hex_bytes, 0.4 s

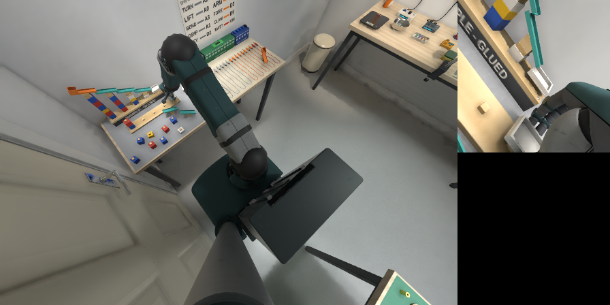R -356 753 665, 5 99 16, -75 -7 66, 35, tips 15 21 124, 21 72 125, 4 71 125. Base. Camera 1583, 0 93 36, 100 0 0

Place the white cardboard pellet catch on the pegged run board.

8117F68AA800800800C9C8028118018067E67FB8097F17FE800800800
